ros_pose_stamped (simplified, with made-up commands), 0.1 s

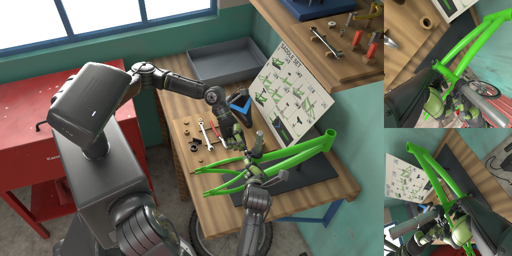R 469 -61 988, 20 98 -7, 54 -17 -82, 11, tips 18 28 106, 18 65 108, 7 43 73, -10 41 62, -22 39 56. L 477 -21 989, -23 -97 -11, -37 -1 93, 9, tips 17 -30 107, 18 -64 108, 7 -44 72, -10 -41 61, -21 -39 57. Base. Camera 31 -550 1898, 28 59 -75, 88 -47 -5
right_pose: {position: {x: 0.4689, y: -0.0615, z: 0.9884}, orientation: {x: -0.717, y: -0.145, z: -0.267, w: 0.628}}
right_gripper: {position: 0.0108}
right_thumb: {thumb_x: 0.0178, thumb_y: 0.0283, thumb_z: 0.1063}
right_index: {index_x: 0.0177, index_y: 0.0650, index_z: 0.1082}
right_middle: {middle_x: 0.0067, middle_y: 0.0432, middle_z: 0.0730}
right_ring: {ring_x: -0.0097, ring_y: 0.0409, ring_z: 0.0622}
right_little: {little_x: -0.0216, little_y: 0.0391, little_z: 0.0565}
left_pose: {position: {x: 0.4767, y: -0.0207, z: 0.9891}, orientation: {x: 0.711, y: -0.219, z: 0.044, w: 0.667}}
left_gripper: {position: 0.0087}
left_thumb: {thumb_x: 0.0175, thumb_y: -0.0301, thumb_z: 0.1065}
left_index: {index_x: 0.0177, index_y: -0.0636, index_z: 0.1079}
left_middle: {middle_x: 0.0066, middle_y: -0.0438, middle_z: 0.0719}
left_ring: {ring_x: -0.0099, ring_y: -0.0409, ring_z: 0.0612}
left_little: {little_x: -0.0215, little_y: -0.0388, little_z: 0.0571}
base: {forward: 0.0000, left: 0.0000, turn_left: 0.000}

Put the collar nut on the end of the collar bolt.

right_pose: {position: {x: 0.4649, y: -0.0796, z: 0.9964}, orientation: {x: -0.720, y: -0.155, z: -0.265, w: 0.622}}
right_thumb: {thumb_x: 0.0177, thumb_y: 0.0281, thumb_z: 0.1070}
right_index: {index_x: 0.0175, index_y: 0.0653, index_z: 0.1085}
right_middle: {middle_x: 0.0067, middle_y: 0.0434, middle_z: 0.0733}
right_ring: {ring_x: -0.0097, ring_y: 0.0409, ring_z: 0.0642}
right_little: {little_x: -0.0214, little_y: 0.0392, little_z: 0.0575}
left_pose: {position: {x: 0.4756, y: -0.0005, z: 1.0020}, orientation: {x: 0.708, y: -0.225, z: 0.037, w: 0.668}}
left_gripper: {position: 0.0091}
left_thumb: {thumb_x: 0.0174, thumb_y: -0.0300, thumb_z: 0.1065}
left_index: {index_x: 0.0177, index_y: -0.0636, index_z: 0.1074}
left_middle: {middle_x: 0.0065, middle_y: -0.0440, middle_z: 0.0734}
left_ring: {ring_x: -0.0099, ring_y: -0.0410, ring_z: 0.0632}
left_little: {little_x: -0.0209, little_y: -0.0394, little_z: 0.0588}
base: {forward: 0.0001, left: 0.0000, turn_left: 0.000}
